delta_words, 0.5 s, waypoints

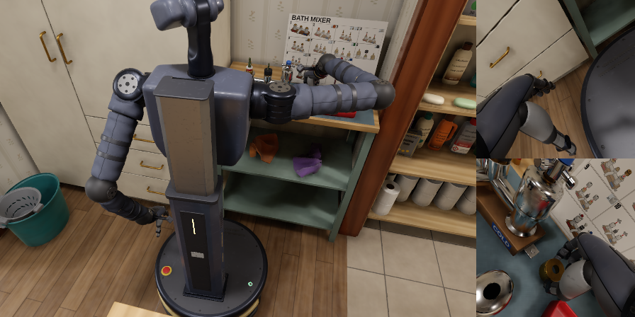R 324 790 1287, -1 100 0, -16 0 99, 21, tips 15 23 124, 14 72 125, 6 45 63, -10 43 56, -22 42 51. L -334 1264 901, 0 100 0, -16 0 -99, 96, tips 15 12 123, 21 -106 124, 4 -106 125, -13 -107 122, -28 -104 102. Base. Camera 1673, 1 68 73, 100 -1 0

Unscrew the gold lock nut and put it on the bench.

R right 0 open 9t500493500i500507500m500500502r500500501l501500500 L right 0 B500500500
